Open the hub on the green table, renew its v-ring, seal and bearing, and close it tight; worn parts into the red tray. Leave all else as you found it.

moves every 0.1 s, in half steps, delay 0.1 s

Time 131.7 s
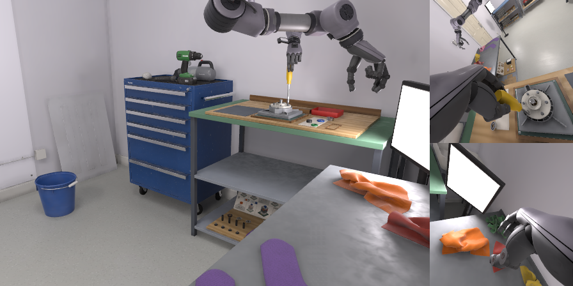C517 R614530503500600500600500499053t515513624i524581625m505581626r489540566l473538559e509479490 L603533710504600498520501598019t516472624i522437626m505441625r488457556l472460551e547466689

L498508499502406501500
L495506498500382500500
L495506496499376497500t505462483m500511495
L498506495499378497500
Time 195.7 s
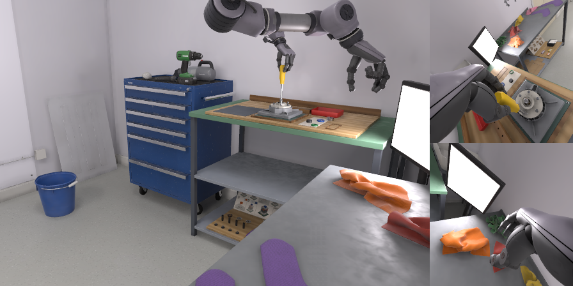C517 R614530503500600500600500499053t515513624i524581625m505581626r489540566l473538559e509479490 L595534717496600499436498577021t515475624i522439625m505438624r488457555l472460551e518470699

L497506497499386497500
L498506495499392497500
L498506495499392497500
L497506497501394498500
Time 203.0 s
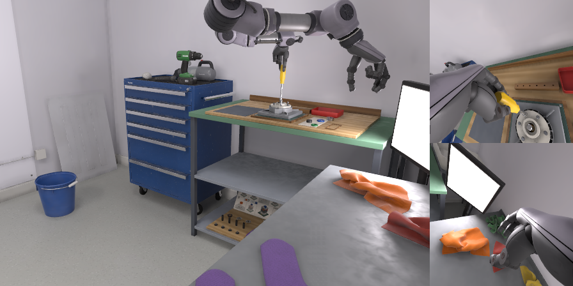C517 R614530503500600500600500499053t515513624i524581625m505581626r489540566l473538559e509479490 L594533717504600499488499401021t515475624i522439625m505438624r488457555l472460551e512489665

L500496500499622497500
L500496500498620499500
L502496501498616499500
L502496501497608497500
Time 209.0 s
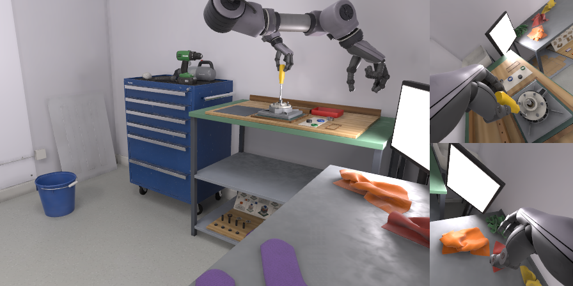C517 R614530503500600500600500499053t515513624i524581625m505581626r489540566l473538559e509480490 L594533717496600498430498572021t516475624i522439626m505439624r488457555l472460551e507469702

L502496496497622501500
L502496496499622502500
L502494495498594504500t503461484
L500494496498544504500
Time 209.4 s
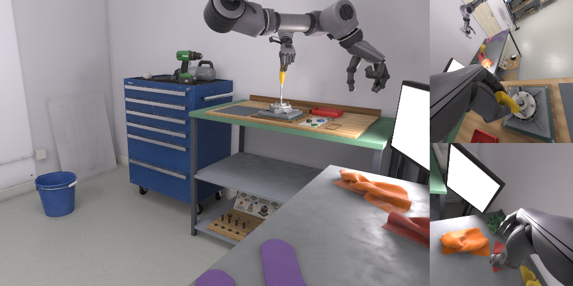C517 R614530503500600500600500499053t515513624i524581625m505581626r489540566l473538559e509480490 L594533717496600501510499600021t516475624i522439626m505439624r488457555l472460551e538467694

hold
L500498500501502503500
hold
hold
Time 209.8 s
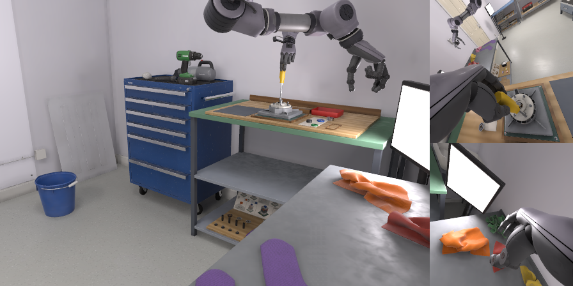C517 R614530503500600500600500499053t515513624i524581625m505581626r489540566l473538559e509480490 L594533717495600501520500598021t514475624i522439625m505438625r488457555l472460551e545466691

hold
hold
L499502502
L499504502498500499500t506461483
L499506502
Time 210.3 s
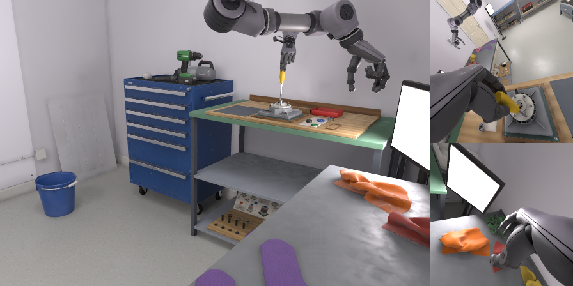C517 R614530503500600500600500499053t515513624i524581625m505581626r489540566l473538559e509479490 L594533717494600501520500598021t513475624i522439625m505438625r488457555l472460551e545465691

L500506500500492500500
L498506499500450500500
L498506499501406498500
L495506502500382500500
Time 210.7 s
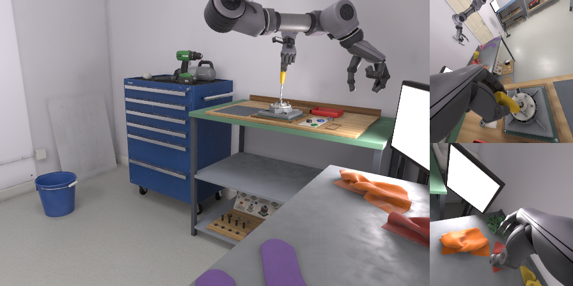C517 R615530503500600500600500499053t515513624i524581625m505581626r489540566l473538559e509479490 L595533717495600500506500600021t514475624i522439625m505438625r488457555l472460551e541466693

L496506498498376499500
L497506497499380497500
L497506497499382497500
L497506497499390497500
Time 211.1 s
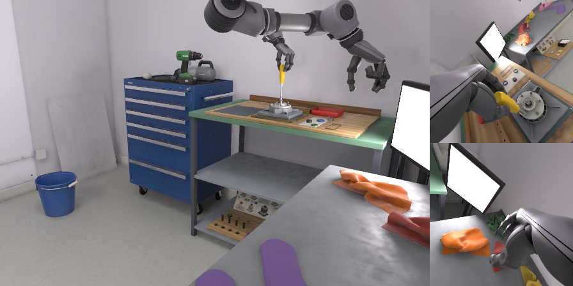C517 R614530503500600500600500499053t515513624i524581625m505581626r489540566l473538559e509479490 L594533717496600497427499569021t514475624i522439625m505438625r488457555l472460551e510470701

L497506497499394497500t507461483
L498506495499396497500
L498506495501396498500
L500506496501390498500
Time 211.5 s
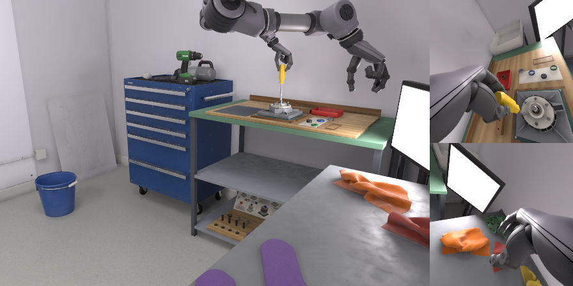C517 R614530503500600500600500499053t515513624i524581625m505581626r489540566l473538559e509479490 L594533717500600495400500498021t514475624i522439625m505438625r488457555l472460551e494473696

L499506497503384499500
L499506497502380501500
L499506497502378501500
L498506499502374501500
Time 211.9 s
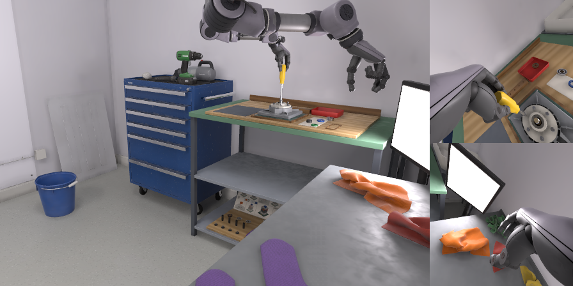C517 R614530503500600500600500499053t515513624i524581625m505581626r489540566l473538559e509480490 L594533717504600496433500426021t514475624i522439625m505438625r488457555l472460551e497485677

L501500498502378501500
L501500498502378501500
L501500498501380503500
L499498497501392503500
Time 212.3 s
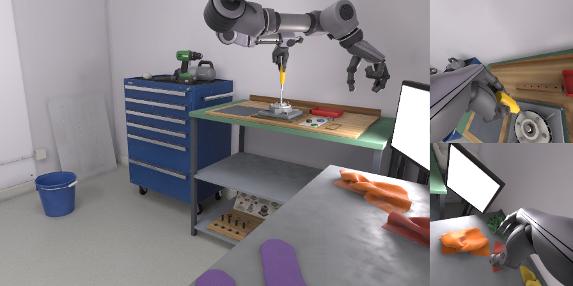C517 R614530503500600500600500499053t515513624i524581625m505581626r489540566l473538559e509480490 L594534717506600501517500401021t514475624i522439625m505438625r488457555l472460551e519489663

L501498498501434503500
hold
L498498499
hold
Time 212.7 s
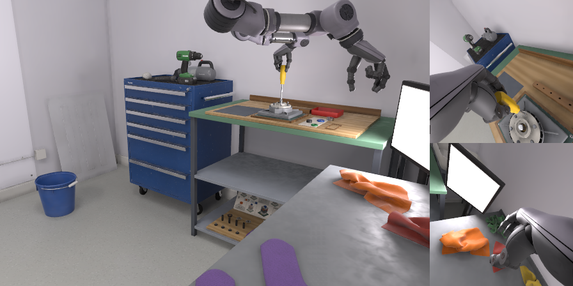C517 R614530503500600500600500499053t515513624i524581625m505581626r489540566l473538559e509480490 L594534717504600503563500422021t515475624i522439625m505438625r488457555l472460551e533485663

hold
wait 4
L502492501
L502488501500508500500
L501490503500548500500
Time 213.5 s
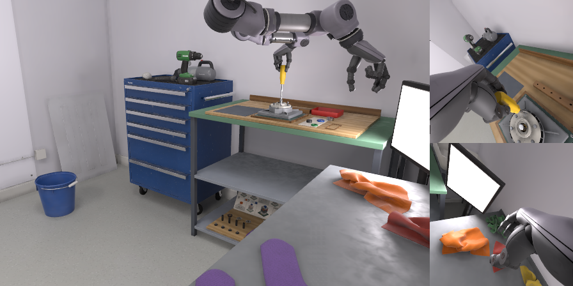C517 R614530503500600500600500499053t515513624i524581625m505581626r489540566l473538559e509479490 L594534717503600503563501422021t515475624i522439626m505438625r488457555l472460551e533485662

L499498502500594500500
L496502500500616500500
L500500500500622500500
L502498501501622498500
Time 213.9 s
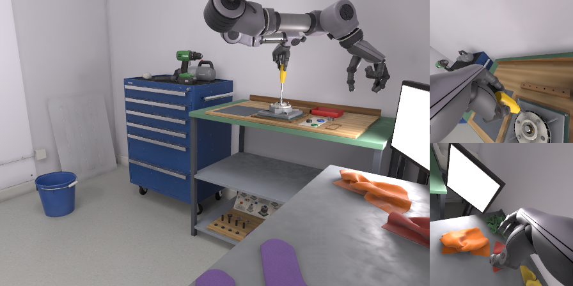C517 R614530503500600500600500499053t515513624i524581625m505581626r489540566l473538559e509479490 L594533717504600501511500401021t515475624i522439626m505438625r488457555l472460551e518489663

L500498500499622497500
L498498499498624499500
L501498498498622499500
L501498498499616497500
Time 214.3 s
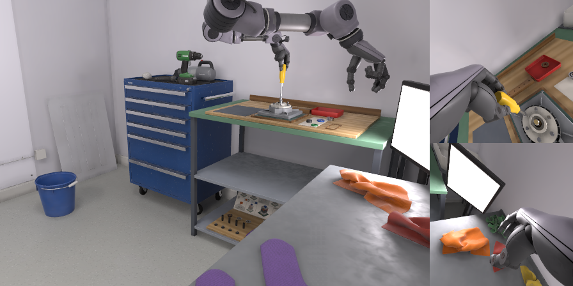C517 R614530503500600500600500499053t515513624i524581625m505581626r489540566l473538559e509479490 L594533717502600497430500429021t515475624i522439626m505438625r488457555l472460551e497485677

L500498500497612497500
L499498502496606498500
L501496503496602498500
L502496501498604499500
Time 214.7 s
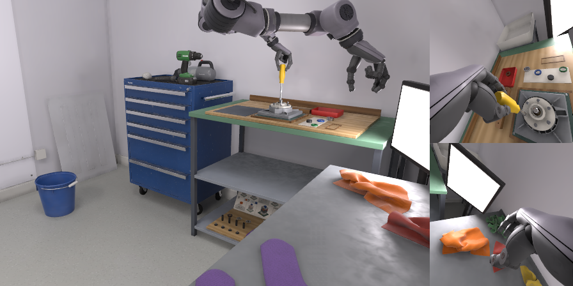C517 R614530503500600500600500499053t515513624i524581625m505581626r489540566l473538559e509479490 L594533717499600496400499503021t515475624i522439626m505438625r488457555l472460551e494473697

L500496500498610499500
L500496500497616501500
L501496498497620501500
L502498496497624501500
